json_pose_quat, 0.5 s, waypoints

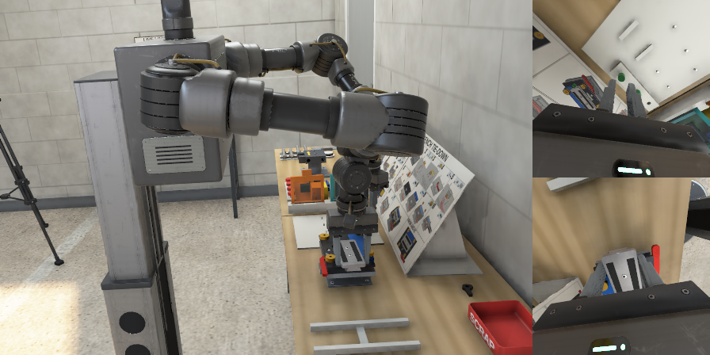R 408 -61 84, 0 -1 -100, -100 0 0, 56. L 516 266 73, 0 0 -100, -58 82 0, 20. Base. Camera 232 -1069 637, -1 95 -32, 100 -1 -6
{"right": {"position": [0.408, -0.061, 0.084], "rotation": [0.001, 0.709, -0.705, 0.003], "gripper": 0.056}, "left": {"position": [0.516, 0.266, 0.073], "rotation": [0.002, 0.303, -0.953, 0.001], "gripper": 0.020}, "base": [0.000, 0.000, 0.000]}

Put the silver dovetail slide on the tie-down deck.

{"right": {"position": [0.407, -0.054, 0.085], "rotation": [0.000, 0.709, -0.706, -0.003], "gripper": 0.046}, "left": {"position": [0.515, 0.266, 0.073]}}
